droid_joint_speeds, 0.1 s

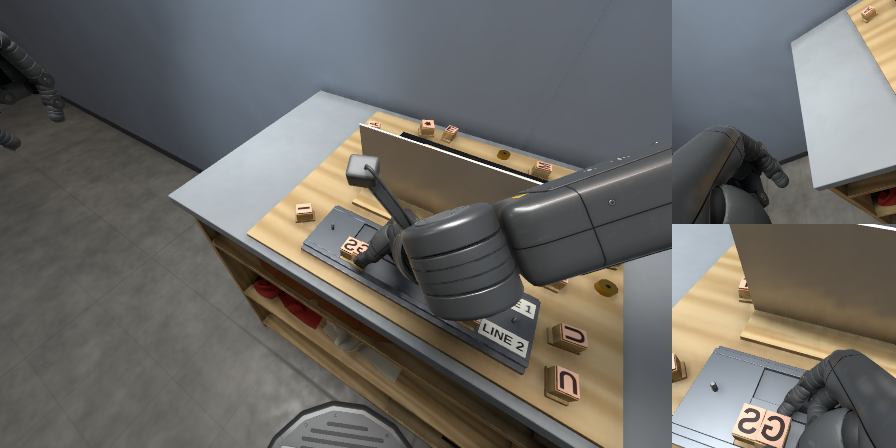R joints 125 25 -108 137 63 -76 159, 387 -2 915, 10 51 -86, 87 -46 -17, 14, tips 15 27 124, 15 67 125, 7 45 62, -10 43 56, -22 41 51. L joints 149 83 -96 110 99 -94 19, 391 398 1106, 0 0 -100, -98 17 0, 25, tips 15 -19 124, 15 -75 125, 6 -43 74, -10 -40 66, -21 -39 59. Torso joints 193. Base. Head 7 42. Camera 148 12 1271, 63 9 -78, 12 -99 -2

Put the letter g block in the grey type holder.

[0.05, -0.01, -0.02, -0.02, 0.02, 0.03, 0.00, 1.00, 0.000, 0.000, 0.000, 0.000, 0.000, 0.000, 0.000, 0.000, 0.000, 0.000, 0.000, 0.000, 0.000, 0.000, 0.000, 0.02, -0.01, 0.02, -0.02, 0.01, -0.02, 0.00, 0.74, 0.000, 0.000, 0.000, 0.000, 0.000, 0.000, 0.000, 0.000, 0.000, 0.000, 0.000, 0.000, 0.000, 0.000, 0.000, -0.009, 0.000, 0.000, 0.00, 0.00, 0.00]
